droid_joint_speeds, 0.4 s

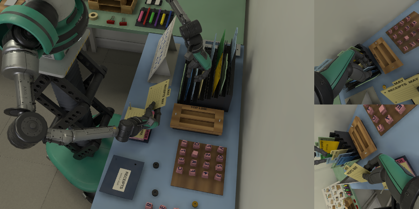R joints 47 64 -83 100 -40 24 -134, 419 -101 134, -8 100 -3, 59 2 -81, 0, tips 15 39 124, 23 54 126, 6 54 125, -10 43 56, -22 42 51. L joints 84 18 -87 73 68 -80 61, 548 16 221, -34 -3 -94, -94 -7 35, 16, tips 15 -31 125, 23 -62 126, 6 -62 126, -10 -40 66, -22 -39 60. Torso joints 348. Base. Camera 630 -882 1184, -15 59 -79, 97 25 0

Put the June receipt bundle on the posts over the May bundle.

[0.37, 0.29, -0.35, 0.22, -0.34, 0.29, 0.89, 1.00, 0.000, 0.000, 0.000, 0.000, 0.000, 0.000, 0.000, 0.000, 0.000, 0.000, 0.000, 0.000, 0.000, 0.000, 0.000, -0.05, 0.35, -0.14, 0.47, -0.67, 0.37, 0.32, 0.84, 0.000, 0.000, 0.000, 0.000, 0.000, 0.000, 0.000, 0.000, 0.000, 0.000, 0.000, 0.000, 0.000, 0.000, 0.000, 0.001, 0.000, 0.000, 0.000]
